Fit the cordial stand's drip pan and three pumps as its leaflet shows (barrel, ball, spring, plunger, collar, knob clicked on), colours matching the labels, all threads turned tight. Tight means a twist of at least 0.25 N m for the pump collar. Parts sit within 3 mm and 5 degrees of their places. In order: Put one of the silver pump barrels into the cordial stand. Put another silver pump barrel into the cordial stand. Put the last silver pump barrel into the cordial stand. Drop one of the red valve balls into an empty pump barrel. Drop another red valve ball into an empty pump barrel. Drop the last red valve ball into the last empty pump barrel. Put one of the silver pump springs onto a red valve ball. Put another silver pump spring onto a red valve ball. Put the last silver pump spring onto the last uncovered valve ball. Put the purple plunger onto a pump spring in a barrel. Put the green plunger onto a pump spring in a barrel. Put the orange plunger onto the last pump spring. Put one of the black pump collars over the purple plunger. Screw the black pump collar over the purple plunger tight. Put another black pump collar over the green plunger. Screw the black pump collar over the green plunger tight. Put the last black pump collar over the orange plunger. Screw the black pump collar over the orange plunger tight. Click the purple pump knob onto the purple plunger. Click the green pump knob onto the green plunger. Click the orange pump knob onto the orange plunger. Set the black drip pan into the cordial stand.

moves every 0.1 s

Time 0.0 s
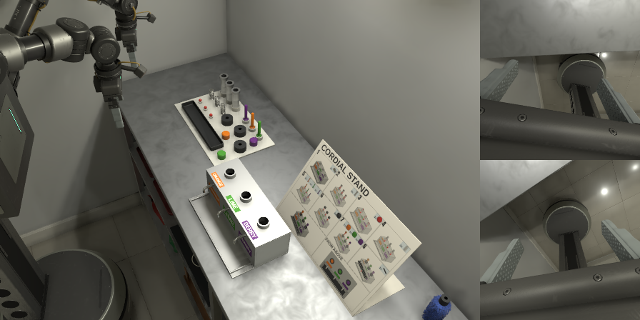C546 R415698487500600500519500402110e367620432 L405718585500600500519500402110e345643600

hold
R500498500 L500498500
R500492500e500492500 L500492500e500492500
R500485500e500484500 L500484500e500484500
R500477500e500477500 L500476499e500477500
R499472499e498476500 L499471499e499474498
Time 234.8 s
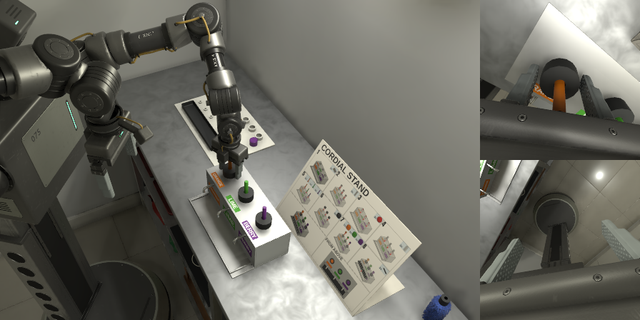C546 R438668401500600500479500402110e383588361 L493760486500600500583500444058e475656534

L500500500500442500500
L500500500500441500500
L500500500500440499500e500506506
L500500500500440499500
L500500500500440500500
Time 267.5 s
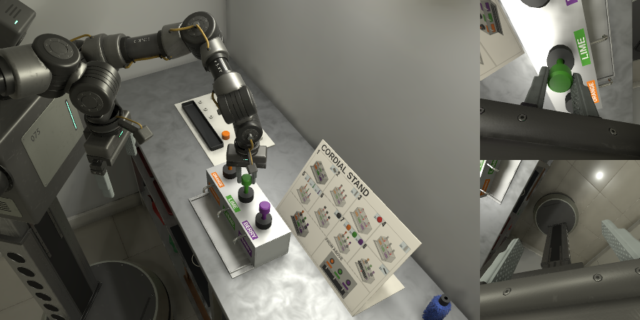C546 R438668402500600500479500402110e383588361 L505743461500600500400500508031e476652511

hold
hold
hold
hold
L500489500e497489499
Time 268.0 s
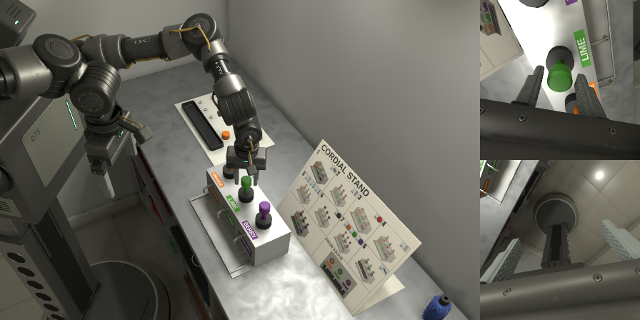C546 R438668402500600500479500402110e383588361 L505744461500600500400500508044e476653511

L501479501
L501471504500501500500
L499473510500502500500
L499483525500505500500
L500495541500507500500
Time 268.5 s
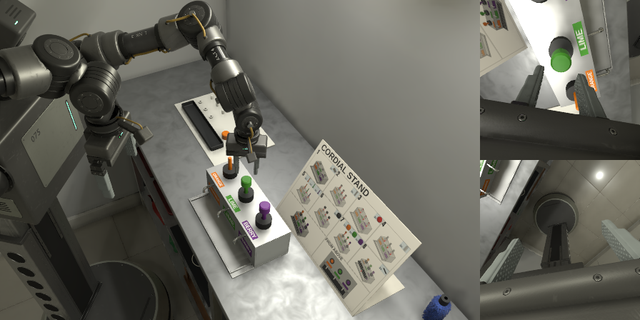C546 R438668401500600500478500402110e383588361 L505734465500600500401500511044e474645515

L500507554500509500500
L498514559500510501500
L496520560500511501500e494506549
L494522558500511500500e492507547
L492523557500511500500e490510547
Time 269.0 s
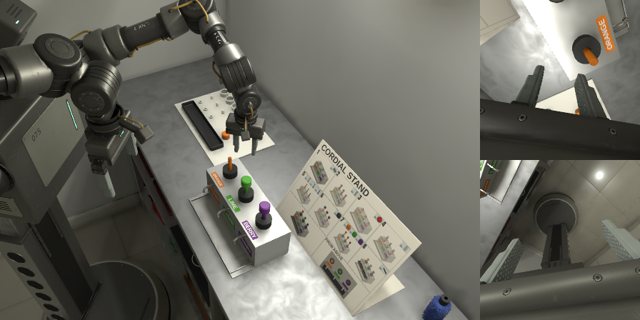C546 R438668402500600500479500402110e383588361 L504740492500600500404500527044e472646538

L491524557500511500500e489520550
L490525557500510500500e487523549
L489527557501510500500e485522546
L488527556501510500500e482523545
L487528555500510500500e480524543
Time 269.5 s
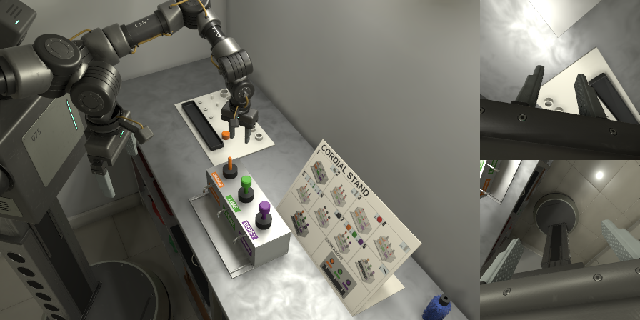C546 R438668402500600500479500402110e383588361 L500753519500600500410500544044e465656561

L486527554500509500500e477525543
L485528553500510500500e475527541
L483529553500510500500
L483529552500509500500
L482530551500509500500e471524532
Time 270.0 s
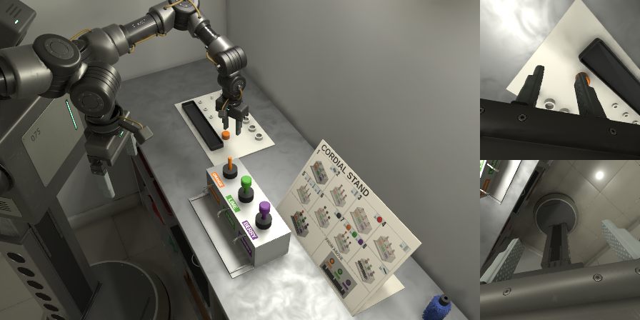C546 R438668402500600500479500402110e383588361 L493766544499600500418500558044e453668580

L482530548501508499500
L485526538501507499500
L490519526500505499500e484514514
L495511513e492510508
Le496507504
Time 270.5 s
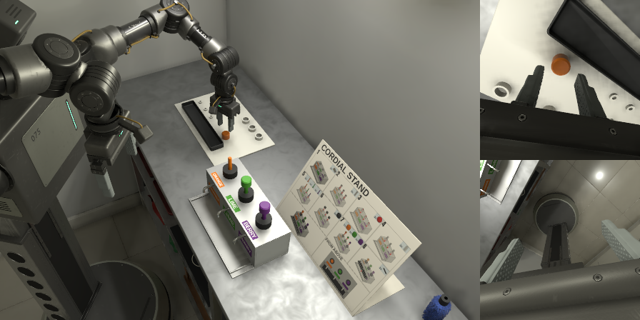C546 R438668402500600500478500402110e383588361 L487777561500600500425500566044e444676590

L500501500
hold
hold
L500509500
L500519501
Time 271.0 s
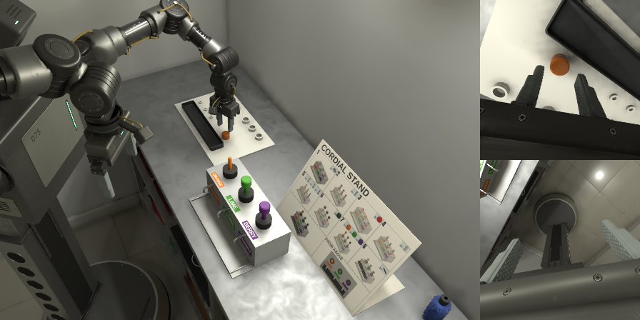C546 R438668402500600500479500402110e383588361 L487778561501600500424501566044e443677590

L500526501
L500526501
L500520500
L499513500
L500505500
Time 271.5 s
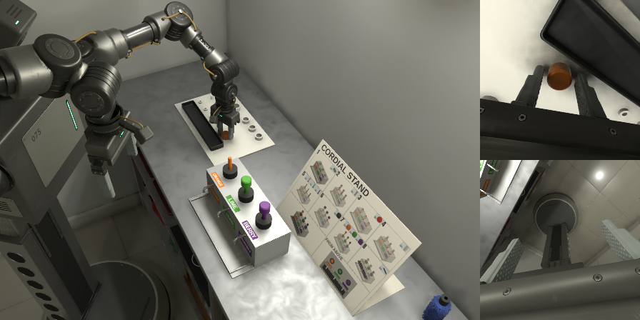C546 R438668402500600500479500402110e383588361 L487789561500600500424500566044e446682588

hold
hold
L500500499500500500474
hold
hold
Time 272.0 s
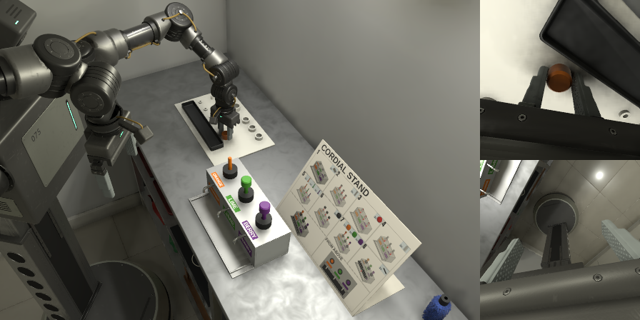C546 R438668402500600500479500402110e383588361 L487789561500600500424500566031e446682587

hold
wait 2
L500488500
L501476500
L504463496
Re500500499 L507458489e502479499
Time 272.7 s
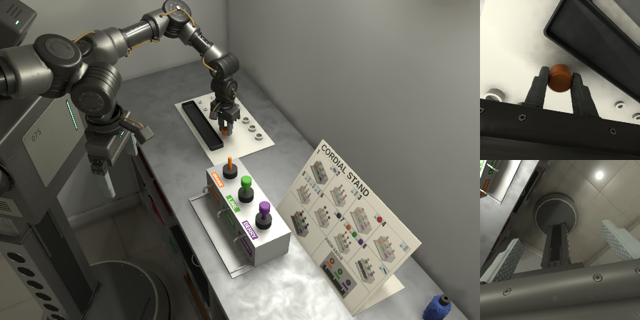C546 R438668402500600500479500402110e383588361 L487782561501600500424501565031e444679589

L515455478
L521456467
L525459458
L524462454
L521465450
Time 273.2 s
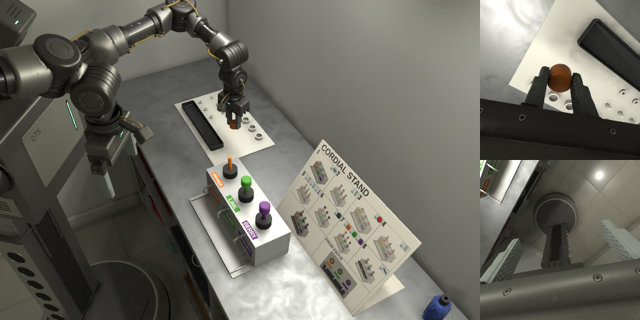C546 R438668402500600500479500402110e383588361 L496762545501600500424501566031e453669581

L516467447e528473463
L510470445e526471461
L505470443e523470460
L499473442e519474462
L494474442e517477462
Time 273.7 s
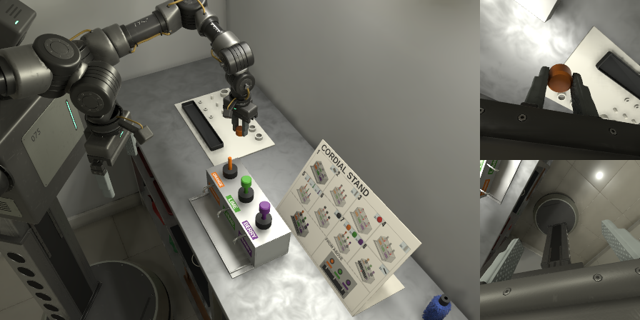C546 R438668401500600500478500402110e383588361 L501747519501600500424500565031e464657563

L487477442e515481462
L482479443e512477461
L476482444e510478461
L474485448e508482464
L476492458
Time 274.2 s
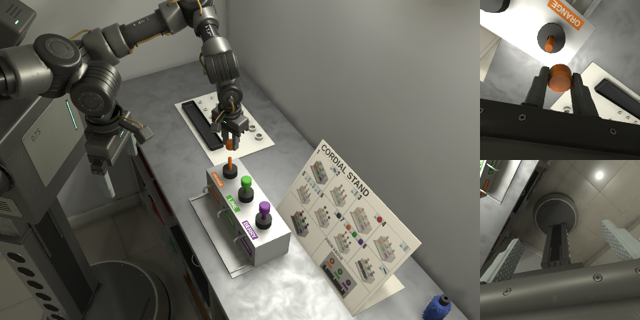C546 R438668402500600500479500402110e383588361 L492738493501600500424500565031e470647545

L482497471
L489501485
hold
hold
hold
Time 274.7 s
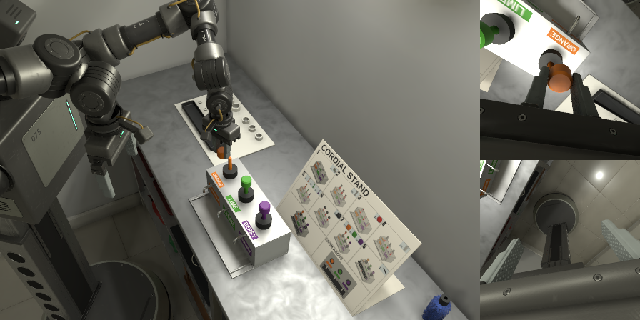C546 R438668402500600500479500402110e383588361 L487737485500600500424500566031e471646540

hold
hold
hold
hold
hold
hold
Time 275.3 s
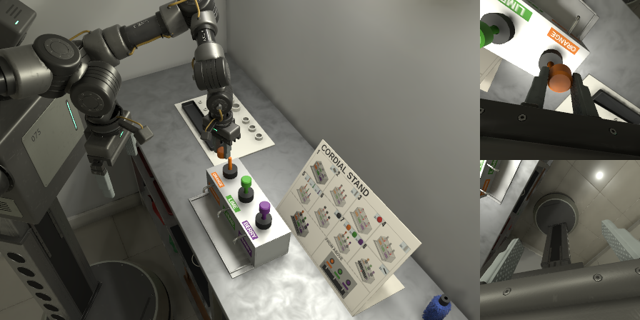C546 R438668402500600500479500402110e383588361 L487737485500600500424500566031e471646540

L506502501
L512504502
L515505503
L514505503
L509505502
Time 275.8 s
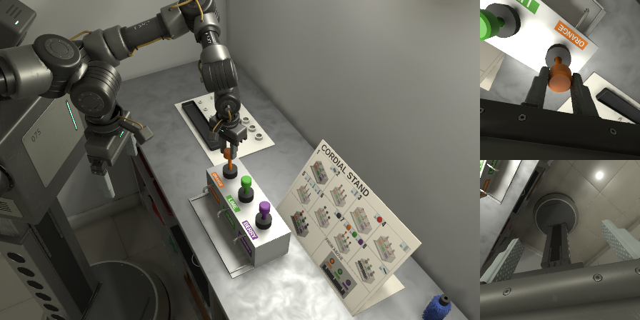C546 R438668402500600500479500402110e383588361 L492739486500600500424500566031e472648539

L504505501
L500505500
L499505500
L500506500
L500505500
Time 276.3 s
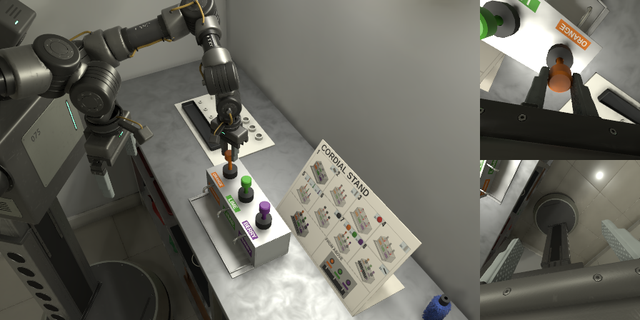C546 R438668401500600500479500402110e383588361 L493742486500600500424500566031e472650539

L500503500
L500501500
hold
hold
L500503500
L500507500
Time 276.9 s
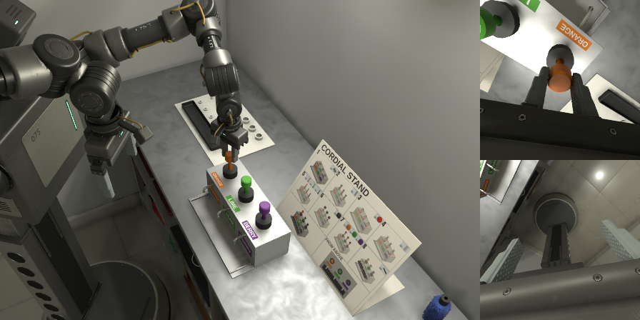C546 R438668402500600500479500402110e383588361 L493743486500600500424500566031e473651539

L500509500
L499508500
L499509501
L500511501
L500512501
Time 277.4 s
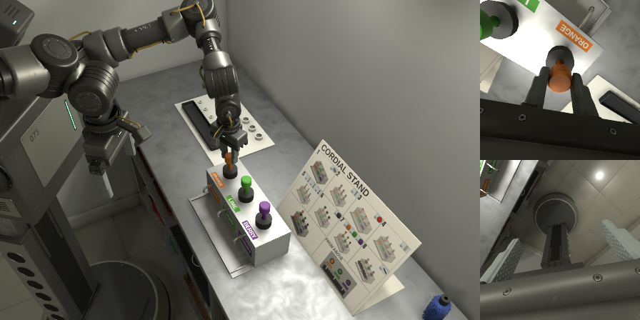C546 R437668401500600500479500402110e383588361 L492744486501600500424501565031e473652539

L501510501
L500505501
L501498501
L500493501
L500487501e497488499
L499486500
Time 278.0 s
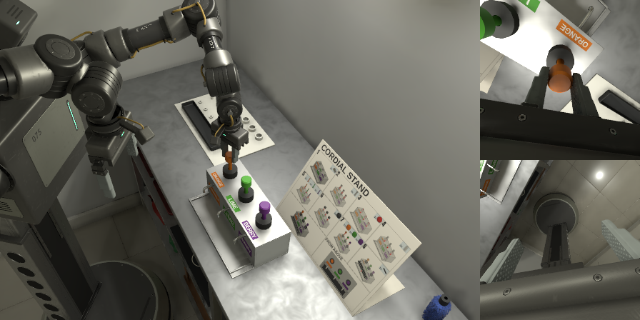C546 R439668402500600500479500402110e383588361 L493743486500600500424500566031e472650539

L499489500
hold
L500496501
hold
hold
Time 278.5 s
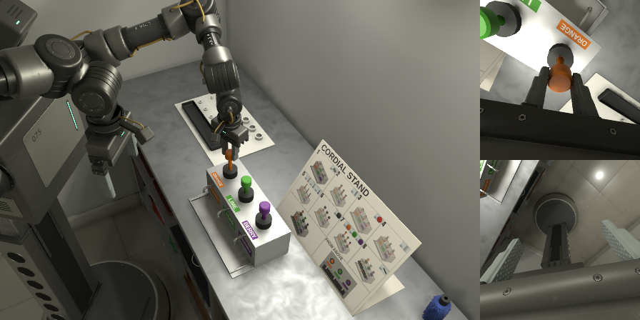C546 R439668402500600500478500402110e383588361 L493741486500600499425500566031e472649539

hold
L499501500
L499505500
L499509500
L500511500500500500513
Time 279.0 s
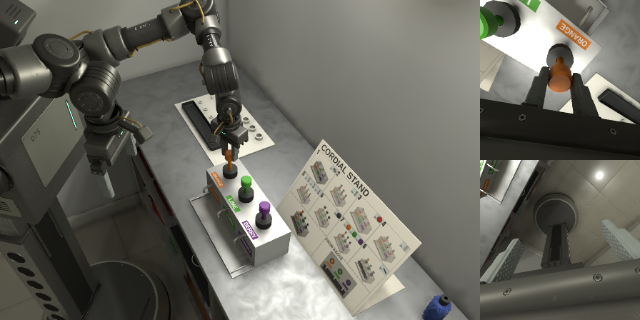C546 R438668402500600500479500402110e383588361 L492742486500600500424500566031e472650539

L500508500
L500504500
hold
hold
hold
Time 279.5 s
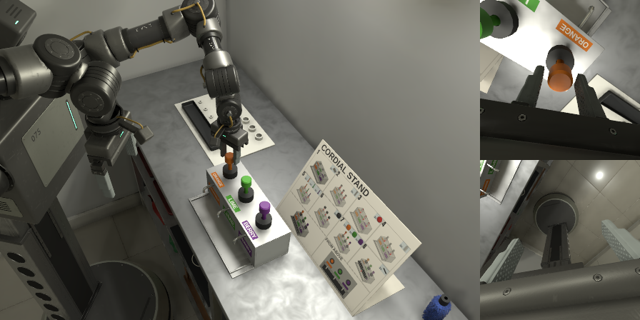C546 R438668402500600500479500402110e383588361 L493744486500600500424500565044e473651539

hold
hold
L500489500
L500477501
L502470505500498500500
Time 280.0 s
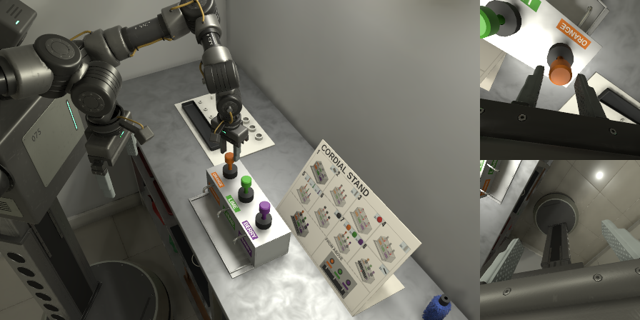C546 R438668402500600500479500402110e383588361 L493739486500600500424501565044e472649539

L503473511501495500500
L508483525500490500500
L511495539500485501500
L511507550500480501500e488506537
L508514554500478500500e487510538
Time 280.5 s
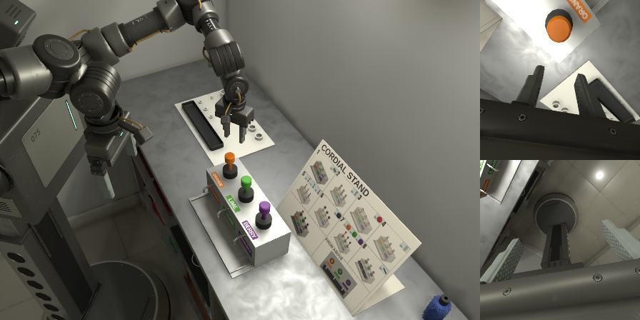C546 R438668401500600500478500402110e383588361 L497735502499600500412500547044e468646550

L502518555500478499500e485513540
L496521553500478500500
L490523552501478500500
L485524552501477500500
L480525552501478500500
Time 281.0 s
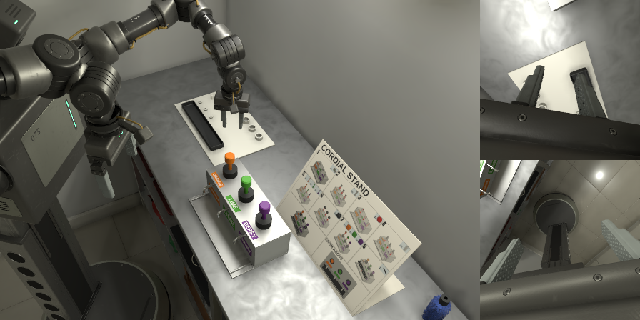C546 R438668401500600500478500402110e383588361 L493745527500600500401500512044e459654570

L475526551500478500500
L470527549500478500500
L465526547500479500500
L461526545500479500500e459519538
L459525543500480500500
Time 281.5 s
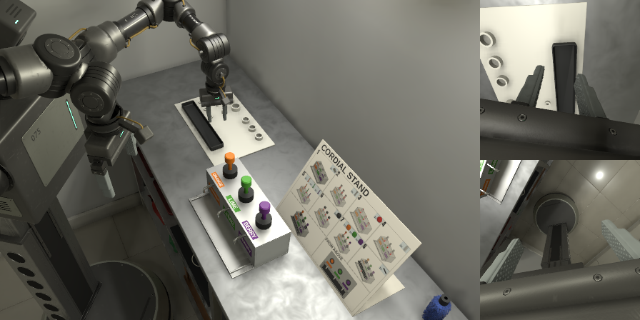C546 R438668402500600500479500402110e383588361 L478758550500600500403500477044e443665590

L457524540500481500500
L457523537500483500500
L463519529500487500500
L473514520501491500500
L485507510501495500500
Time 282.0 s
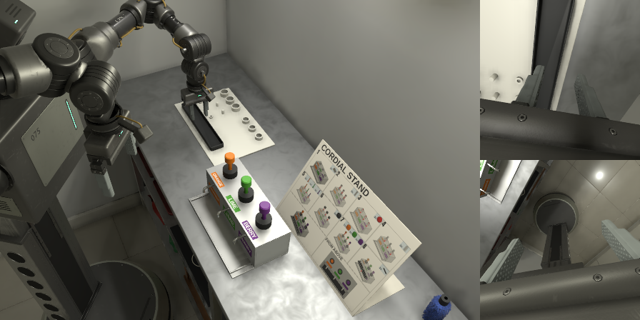C546 R438668402500600500479500402110e383588361 L462767564500600500410500456044e423674602

hold
L500500500
hold
hold
hold
